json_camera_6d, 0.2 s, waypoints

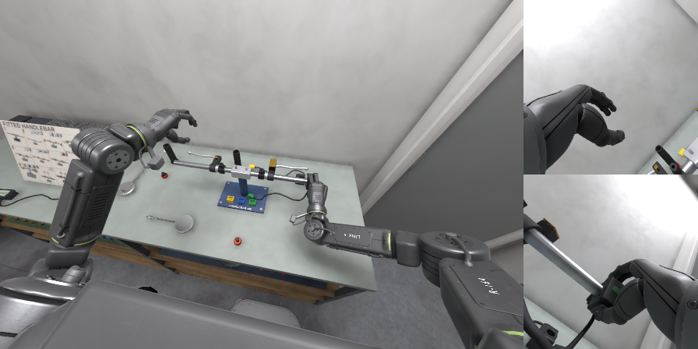R 194 32 686, 13 -35 93, 7 -93 -37, 43, tips 11 9 104, 21 64 105, 5 64 105, -8 36 47, -18 35 43. L -203 -121 490, 28 5 96, -33 94 5, 34, tips 12 -16 105, 20 -62 106, 5 -63 105, -8 -34 55, -18 -33 49. Base. Head 11 50. Camera 719, 0 -64 -76
{"right": {"position": [0.194, 0.032, 0.686], "rotation": [-0.990, -0.107, 0.097, 0.065, -0.929, -0.365], "gripper": 0.043, "thumb": [0.011, 0.009, 0.104], "index": [0.021, 0.064, 0.105], "middle": [0.005, 0.064, 0.105], "ring": [-0.008, 0.036, 0.047], "little": [-0.018, 0.035, 0.043]}, "left": {"position": [-0.203, -0.121, 0.490], "rotation": [0.901, 0.333, -0.277, -0.334, 0.942, 0.045], "gripper": 0.034, "thumb": [0.012, -0.016, 0.105], "index": [0.020, -0.062, 0.106], "middle": [0.005, -0.063, 0.105], "ring": [-0.008, -0.034, 0.055], "little": [-0.018, -0.033, 0.049]}, "base": [0.000, 0.000, 0.000], "head": [0.186, 0.868]}

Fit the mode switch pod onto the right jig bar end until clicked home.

{"right": {"position": [0.144, 0.024, 0.693], "rotation": [-0.990, -0.116, 0.086, 0.108, -0.990, -0.086], "gripper": 0.028, "thumb": [0.014, 0.049, 0.092], "index": [0.019, 0.047, 0.102], "middle": [0.004, 0.043, 0.095], "ring": [-0.009, 0.036, 0.047], "little": [-0.018, 0.035, 0.043]}, "left": {"position": [-0.202, -0.122, 0.490], "rotation": [0.901, 0.339, -0.270, -0.341, 0.939, 0.042], "gripper": 0.033, "thumb": [0.012, -0.016, 0.104], "index": [0.019, -0.062, 0.106], "middle": [0.005, -0.062, 0.105], "ring": [-0.008, -0.034, 0.055], "little": [-0.018, -0.033, 0.050]}, "base": [0.000, 0.000, 0.000], "head": [0.186, 0.868]}
